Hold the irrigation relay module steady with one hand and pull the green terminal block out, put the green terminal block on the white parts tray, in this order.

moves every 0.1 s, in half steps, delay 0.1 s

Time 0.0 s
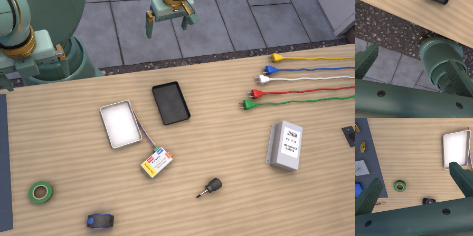C567 R446646325501600500592499540110e373601326 L521670389500600500408500460110e541633457

hold
R504504499502504499500 L501500489499500498500
R512510496507510496500 L502504470496500498500
R521516491513518494500 L503506446493502498500
R530522486518524493500 L505508427493502498500
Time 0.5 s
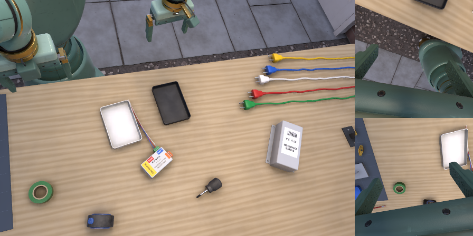C567 R447648325503600504594496535110e374603325 L522671384501600499408500460110e541631454

R534526485518526493500 L504510417492502496500e505474437
R534526485519526492500 L503512415489502496500
R535526487518528490500 L503512415489502496500
R535526487518528490500 L505510414489502496500
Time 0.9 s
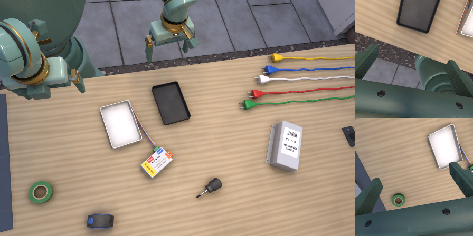C567 R455653321510598517598488515110e378610322 L522673366503600493408500461110e542626442

R534526485518526490500 L505510414489502496500
R536524484519526492500 L506510415489500496500
R536524484519528492500 L506510415489500496500
R536524484518528490500 L505510414489502496500
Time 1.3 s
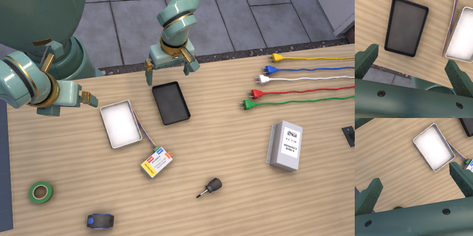C567 R463659318520594528598482492110e382619320 L523676348506599487407500462110e541623427

R534524485518528490500 L503510415489502496500
R536524484518528490500 L503510415489502496500
R531520485516524492500 L505508427489502496500
R524516488513518494500 L504506442490502498500
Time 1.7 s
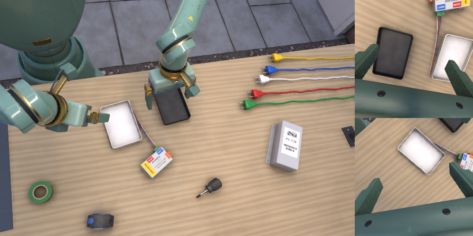C567 R470665314533588535593478469110e385627319 L524678329508598480407500464110e537623413

R515508496507510496500 L503502466493500498500
L500500487
hold
hold
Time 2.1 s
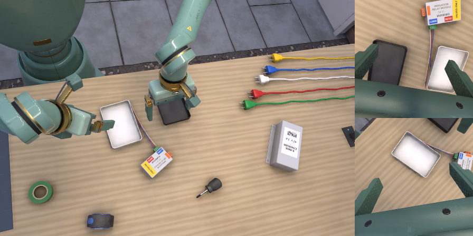C567 R473666313537585538590478462110e387631319 L524679323509597477407500464110e536625407

hold
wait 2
R498498501 L500496503
hold
hold
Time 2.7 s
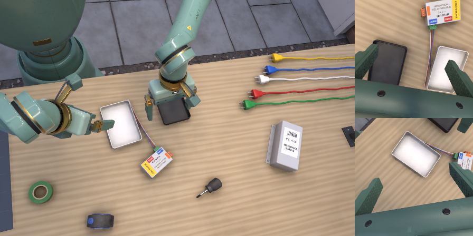C567 R473666313537585537590478462110e386630319 L524679323509597477407500464110e536625407

R498498501
R498496501 L498498501
hold
Re496506495 L498496501e500498500
Le501502502
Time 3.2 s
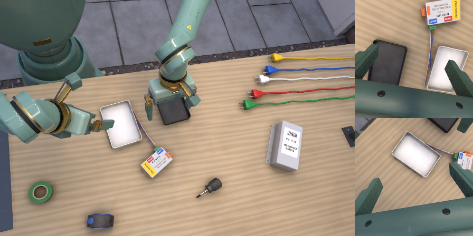C567 R473666313537585537590478462110e386630319 L524679323509597477407500464110e536624408

R500498500e498510494 Le504508499
Re498510494 Le504508499
Re498514491 Le504514499
Re496510493 Le506516498
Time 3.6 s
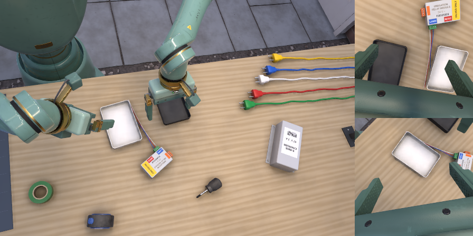C567 R473666313537585537590478462110e386632318 L524679323509597477407500464110e536626407

Re498514491 L500498500e506518498
R500496503e498516491 Le505520496
Re500518487 Le505522496
Re500520487 Le505522496
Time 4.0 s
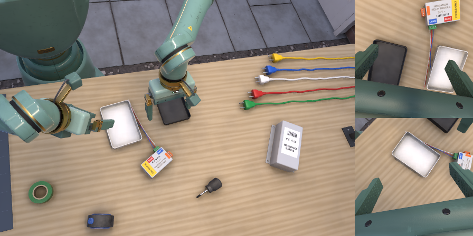C567 R473666313537585537590478462110e386635316 L524678323509597477407500464110e537630407

R498498501500502500500e500520487 Le505524496
Re501518489 Le505524496
Re502516490 Le503522495
Re504520489 Le503524495
